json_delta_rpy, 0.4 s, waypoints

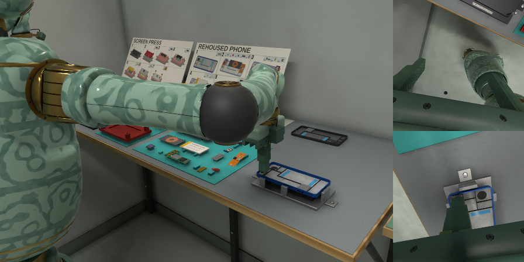R 407 -487 48, 1 -1 -100, 99 -17 1, 0. L 354 374 212, 0 0 -100, 0 -100 0, 110. Base. Camera -289 -800 463, 74 55 -38, 57 -82 -7

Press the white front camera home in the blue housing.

{"right": {"position": {"x": -0.1, "y": 0.5, "z": -9.0}, "rotation": {"roll": -0.1, "pitch": 0.0, "yaw": 0.0}}, "left": {"position": {"x": 0.2, "y": 0.0, "z": 0.0}}}
